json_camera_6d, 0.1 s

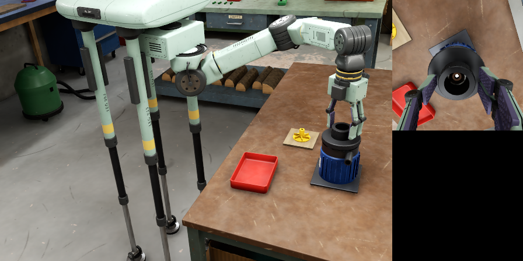R 406 -11 1119, 8 86 50, 61 35 -71, 66. Base. Camera 752, -8 -86 -50
{"arm": {"position": [0.406, -0.011, 1.119], "rotation": [0.790, -0.359, 0.496, 0.607, 0.352, -0.712], "gripper": 0.066}, "base": [0.000, 0.000, 0.000]}

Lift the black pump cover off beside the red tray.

{"arm": {"position": [0.405, -0.010, 1.120], "rotation": [0.986, -0.145, 0.084, 0.145, 0.482, -0.864], "gripper": 0.066}, "base": [0.000, 0.000, 0.000]}
